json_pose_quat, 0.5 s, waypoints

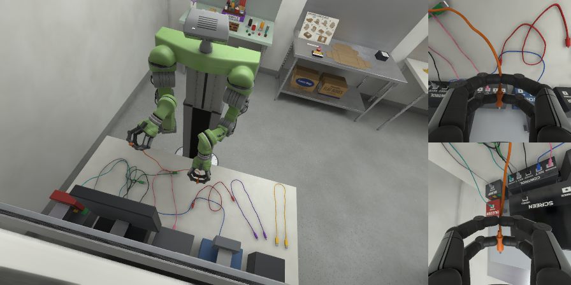R 467 -200 331, 72 -40 -56, 49 87 0, 0, tips 19 -8 131, 18 5 130, -18 11 129, -18 -10 129. L 467 122 173, 41 1 -91, -4 100 -1, 0, tips 19 5 130, 18 -4 130, -18 -10 129, -18 11 129. Base. Camera 894 175 1124, -59 -2 -81, -23 96 14
{"right": {"position": [0.467, -0.200, 0.331], "rotation": [0.454, 0.223, 0.855, -0.118], "gripper": 0.000, "thumb": [0.019, -0.008, 0.131], "index": [0.018, 0.005, 0.130], "middle": [-0.018, 0.011, 0.129], "ring": [-0.018, -0.010, 0.129]}, "left": {"position": [0.467, 0.122, 0.173], "rotation": [0.212, -0.020, 0.977, 0.001], "gripper": 0.000, "thumb": [0.019, 0.005, 0.130], "index": [0.018, -0.004, 0.130], "middle": [-0.018, -0.010, 0.129], "ring": [-0.018, 0.011, 0.129]}, "base": [0.000, 0.000, 0.000]}

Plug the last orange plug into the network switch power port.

{"right": {"position": [0.512, -0.118, 0.327], "rotation": [0.427, 0.082, 0.900, -0.036], "gripper": 0.001, "thumb": [0.018, 0.016, 0.110], "index": [0.018, -0.028, 0.096], "middle": [-0.018, -0.021, 0.101], "ring": [-0.018, 0.021, 0.101]}, "left": {"position": [0.510, 0.122, 0.302], "rotation": [0.393, -0.055, 0.918, 0.023], "thumb": [0.018, -0.015, 0.111], "index": [0.018, 0.028, 0.099], "middle": [-0.018, 0.021, 0.102], "ring": [-0.018, -0.021, 0.101]}}
